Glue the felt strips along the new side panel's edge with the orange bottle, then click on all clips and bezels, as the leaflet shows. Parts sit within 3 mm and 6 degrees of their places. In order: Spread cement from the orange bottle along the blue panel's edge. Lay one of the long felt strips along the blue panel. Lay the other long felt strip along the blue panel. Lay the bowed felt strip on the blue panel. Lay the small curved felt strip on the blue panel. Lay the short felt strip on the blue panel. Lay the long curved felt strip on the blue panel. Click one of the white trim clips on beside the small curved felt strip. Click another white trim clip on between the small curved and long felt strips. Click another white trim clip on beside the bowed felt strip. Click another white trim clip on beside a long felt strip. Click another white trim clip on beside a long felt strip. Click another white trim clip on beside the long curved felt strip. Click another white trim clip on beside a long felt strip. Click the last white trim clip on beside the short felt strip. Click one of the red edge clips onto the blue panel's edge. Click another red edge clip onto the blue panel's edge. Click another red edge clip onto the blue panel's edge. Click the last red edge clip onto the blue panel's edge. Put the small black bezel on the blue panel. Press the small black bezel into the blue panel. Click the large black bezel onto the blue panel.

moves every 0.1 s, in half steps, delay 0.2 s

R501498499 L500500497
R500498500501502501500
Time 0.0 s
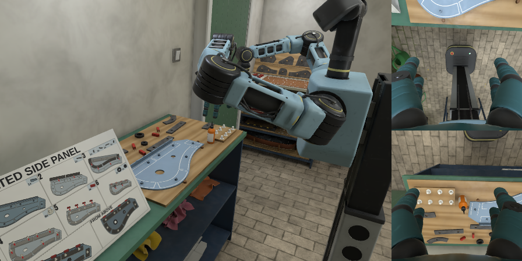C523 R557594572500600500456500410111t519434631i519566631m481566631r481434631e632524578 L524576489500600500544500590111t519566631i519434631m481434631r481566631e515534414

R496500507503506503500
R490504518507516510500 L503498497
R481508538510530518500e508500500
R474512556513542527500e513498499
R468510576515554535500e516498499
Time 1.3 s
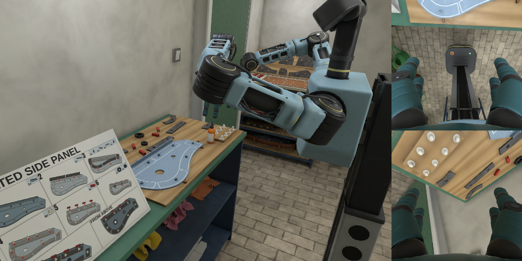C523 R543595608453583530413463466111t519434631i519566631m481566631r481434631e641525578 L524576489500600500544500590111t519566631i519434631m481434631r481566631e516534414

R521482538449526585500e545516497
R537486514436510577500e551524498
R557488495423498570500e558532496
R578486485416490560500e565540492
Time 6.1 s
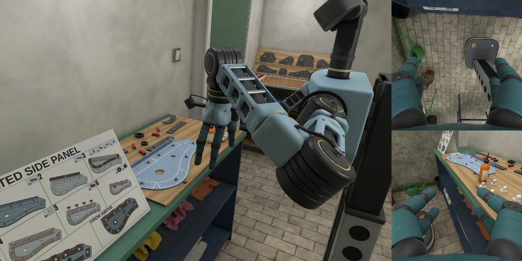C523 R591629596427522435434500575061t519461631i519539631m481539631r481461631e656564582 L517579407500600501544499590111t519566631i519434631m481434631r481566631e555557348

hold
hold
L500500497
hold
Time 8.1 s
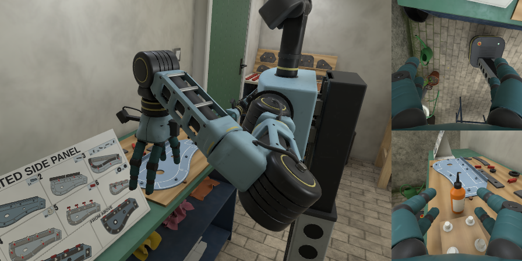C523 R540629591434522429427500568061t519461631i519539631m481539631r481461631e605564583 L484579384500600500535500594111t519566631i519434631m481434631r481566631e535558339

hold
hold
hold
R497512493
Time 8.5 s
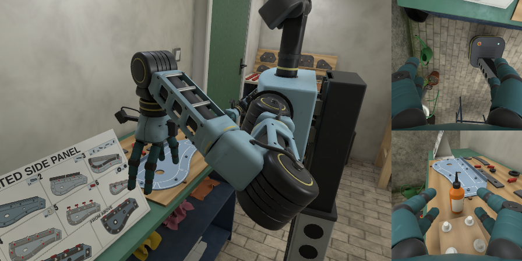C523 R538629591434522428427500568061t519461631i519539631m481539631r481461631e605564584 L483579384501600500535500594111t519566631i519434631m481434631r481566631e535558339

R487526484
R479540474
R474546467
R467544462t500506499i500490499m500490499r500510499
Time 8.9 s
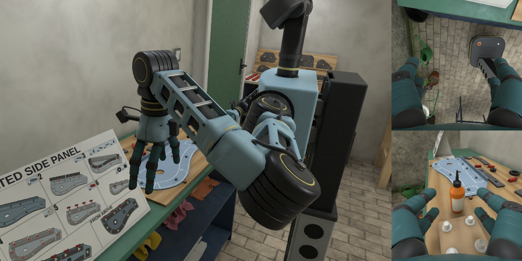C523 R538631590434522429427500568061t519461631i519539631m481539631r481461631e604565584 L484579384500600500535500594111t519566631i519434631m481434631r481566631e535558339

R464536459t500505500i500496500m500496500r500504500
R467524462t500505500i500496500m500496500r500504500
R475514469t500507500i500490499m500490499r500510499
R485508481t500504500i500495500m500495500r500505500
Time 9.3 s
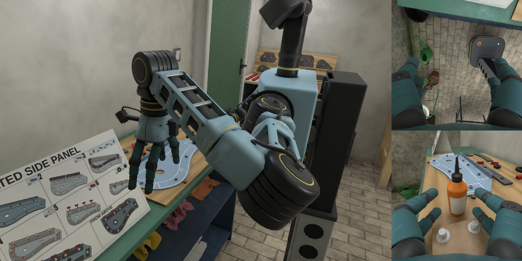C523 R532638584434522428427500568052t519465631i519534631m481534631r481466631e599568584 L483579384500600500535500594111t519566631i519434631m481434631r481566631e535558339

Rt500505500i500495500m500495500r500505500
R499500496t500505500i500495500m500495500r500505500
hold
Rt500505500i500495500m500495500r500505500
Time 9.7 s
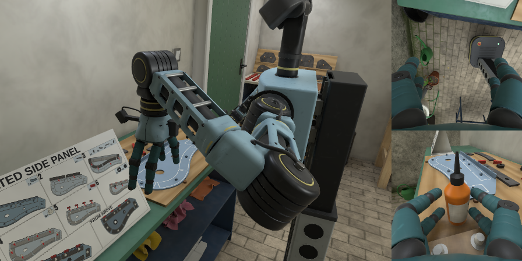C523 R529641580434522428427500568041t519470631i519528631m481528631r481472631e598569584 L483579384500600500535500594111t519566631i519434631m481434631r481566631e535558339

Rt500505500i500495500m500501500r500505500
Rt500504499i500494499m500494499r500506499
Rt500513496i500479493m500478493r500521493
Rt500521492i500466484m500464484r500533485
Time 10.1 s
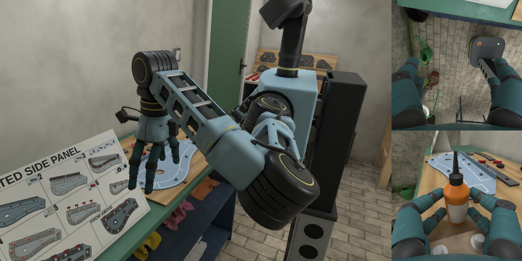C523 R528641580434522429427500568033t519475631i519525631m481526631r481475631e598569584 L483579384500600500535500594111t519566631i519434631m481434631r481566631e535558339

Rt500524490i500462480m500462480r500536481
R502496499m500463481r500536481
R502490499i500464481
R502472499
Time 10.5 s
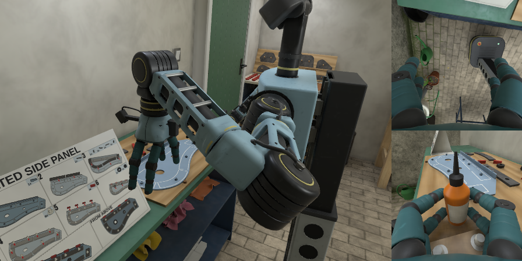C523 R529641580434522429427500568029t519477630i519523631m481524631r481477631e598569584 L483579384500600500535500594111t519566631i519434631m481434631r481566631e535558339

R502456499503500503500
R498448494513496513500
R492452491527490524500
R485464484544484542500
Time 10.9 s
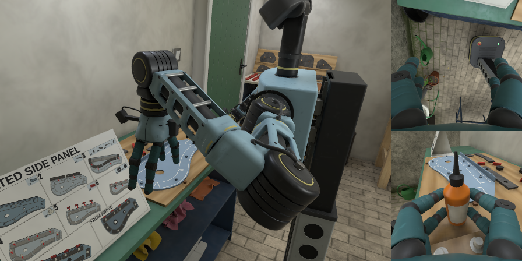C523 R528637580434523429427500568029t519477630i519523631m481524631r481477631e601567584 L483579384500600500535500594111t519566631i519434631m481434631r481566631e535558339

R478478479558478556500
R475486476569474565500
R474492475574470569500
R474492475575468570500
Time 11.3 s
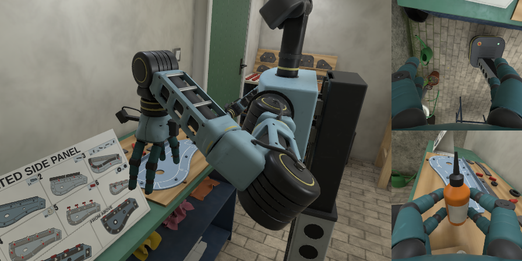C523 R526630578434525429425469558029t519477630i519523631m481524631r481477631e605563583 L483579384500600500535500594111t519566631i519434631m481434631r481566631e535558339

R474494475572468570500
R474494475574466572500
R473496473574466572500
R474496475571466569500
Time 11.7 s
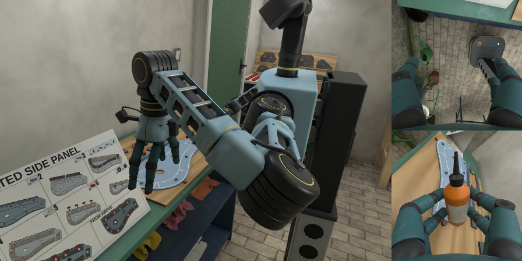C523 R521629574436529429442421520029t519477630i519523631m481524631r481477631e605562583 L483579384500600500535500594111t519566631i519434631m481434631r481566631e535558339

R476498473569466565500
R475498476569464565500
R476498473570462567500
R474498475571460569500
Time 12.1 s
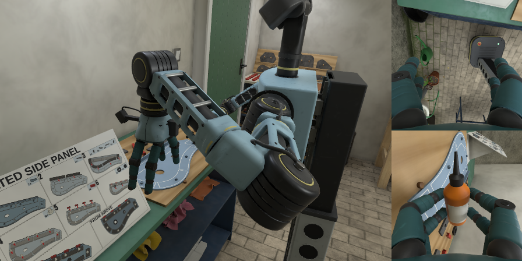C523 R516629569437533429481406472029t519477630i519523631m481524631r481477631e605562584 L483579384500600500535500594111t519566631i519434631m481434631r481566631e535558339

R474500475572458570500
R474500475571456571500
R473502473569456570500
R474504475567458567500
